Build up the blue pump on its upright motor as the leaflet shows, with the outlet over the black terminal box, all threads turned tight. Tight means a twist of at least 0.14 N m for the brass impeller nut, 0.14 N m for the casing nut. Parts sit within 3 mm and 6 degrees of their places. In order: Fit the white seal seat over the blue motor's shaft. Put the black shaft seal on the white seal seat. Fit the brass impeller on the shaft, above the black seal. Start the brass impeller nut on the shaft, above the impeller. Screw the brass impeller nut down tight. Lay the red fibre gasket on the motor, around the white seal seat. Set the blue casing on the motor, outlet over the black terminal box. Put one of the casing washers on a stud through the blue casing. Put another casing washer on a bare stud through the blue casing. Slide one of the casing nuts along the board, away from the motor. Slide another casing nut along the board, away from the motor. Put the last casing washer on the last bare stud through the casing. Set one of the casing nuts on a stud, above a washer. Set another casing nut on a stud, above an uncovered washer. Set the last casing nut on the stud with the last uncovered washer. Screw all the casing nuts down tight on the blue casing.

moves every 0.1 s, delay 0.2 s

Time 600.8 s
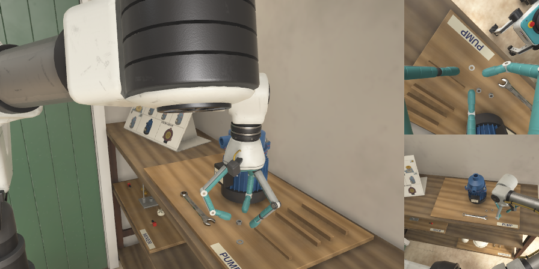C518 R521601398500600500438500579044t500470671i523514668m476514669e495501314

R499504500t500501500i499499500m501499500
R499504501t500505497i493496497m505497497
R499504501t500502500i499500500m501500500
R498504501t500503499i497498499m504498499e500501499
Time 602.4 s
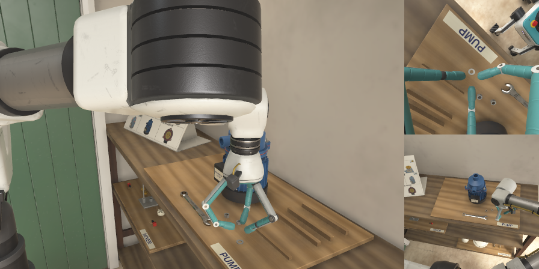C518 R521607398500600500438500579026t500481668i516509667m484510667e496504315

hold
R498503500
R498507500
R498512500
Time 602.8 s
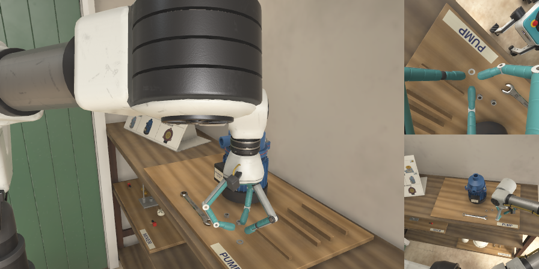C518 R521608398500600500438500579026t500481668i516509667m484510667e496504315

R499514501
R499515501e502504502
R499513501e502504503
R499511500e501509499
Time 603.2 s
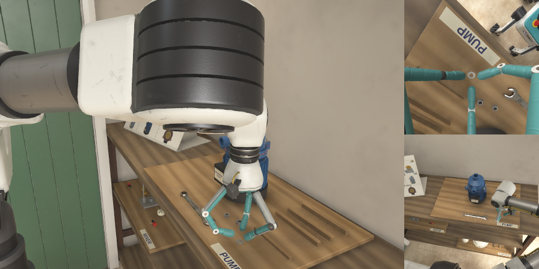C518 R521612398500600500438500579026t500481668i516509667m484510667e497506316

R499508500e500511496
R499505500
hold
hold
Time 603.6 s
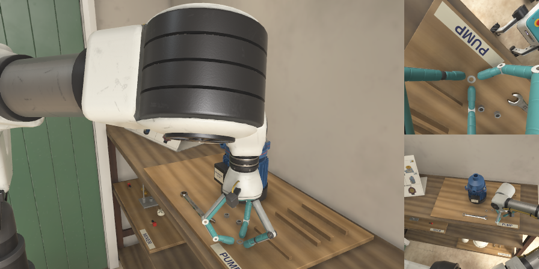C518 R521617398500600500438500579025t500481667i516509667m484510667e498508316

hold
Rt500504501i496498500m504497500
hold
Rt500504501i496498500m504498500
Rt500504501i496497500m504498500
